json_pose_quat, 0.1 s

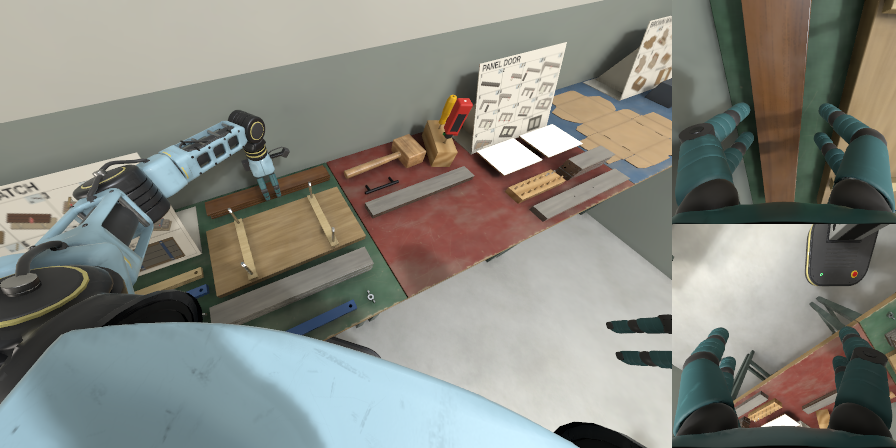R 245 -402 291, 0 0 -100, 0 100 0, 112, tips 19 -66 131, 19 66 131, -19 66 131, -19 -66 131. L 543 373 46, 0 0 -100, -76 -64 1, 71, tips 19 44 131, 19 -44 131, -19 -44 131, -19 44 131. Base. Head 16 58. Camera 119 19 617, 51 15 -85, 27 -96 0
{"right": {"position": [0.245, -0.402, 0.291], "rotation": [0.000, 0.000, -1.000, -0.001], "gripper": 0.112, "thumb": [0.019, -0.066, 0.131], "index": [0.019, 0.066, 0.131], "middle": [-0.019, 0.066, 0.131], "ring": [-0.019, -0.066, 0.131]}, "left": {"position": [0.543, 0.373, 0.046], "rotation": [0.003, 0.907, -0.422, 0.000], "gripper": 0.071, "thumb": [0.019, 0.044, 0.131], "index": [0.019, -0.044, 0.131], "middle": [-0.019, -0.044, 0.131], "ring": [-0.019, 0.044, 0.131]}, "base": [0.000, 0.000, 0.000], "head": [0.278, 1.013]}

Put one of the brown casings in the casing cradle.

{"left": {"position": [0.543, 0.374, 0.033], "rotation": [0.001, 0.907, -0.422, 0.001], "gripper": 0.073, "thumb": [0.019, 0.045, 0.131]}}
